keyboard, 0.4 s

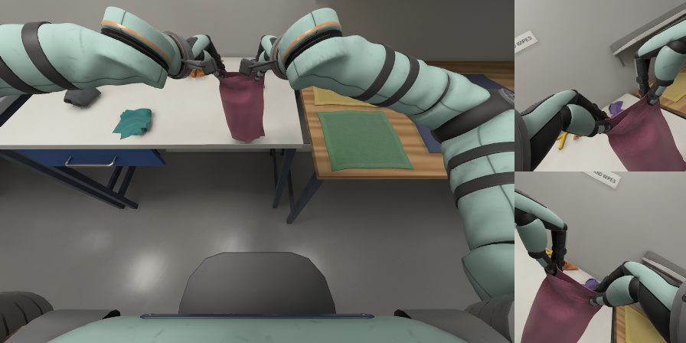R 1 233 397, -34 87 35, 0 -38 93, 0, tips 11 32 106, 17 42 105, 4 42 107. L -86 233 399, 34 87 35, 0 37 -93, 0, tips 14 -35 105, 20 -43 106, 3 -39 106. Base. Head 0 50. Camera 1305, 0 87 50, 100 0 0

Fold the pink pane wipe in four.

-
